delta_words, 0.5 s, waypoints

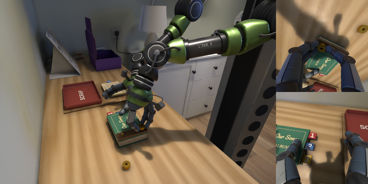R -98 371 588, -70 56 -45, -59 -9 80, 120, tips 0 -69 145, 12 68 147, -12 68 147. L 17 362 434, 6 100 6, -72 8 -69, 17, tips 0 18 146, 12 -16 147, -12 -16 147. Base. Camera 423, 1 47 88, 100 -2 0

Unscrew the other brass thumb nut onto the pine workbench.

R right 2 down 10 away 3 tipaway 3 tipleft 1 close 3t500503502i500500500m500500500 L right 1 near 1 ccw 68 close 17t500480490i500514494m500515493 B500500500
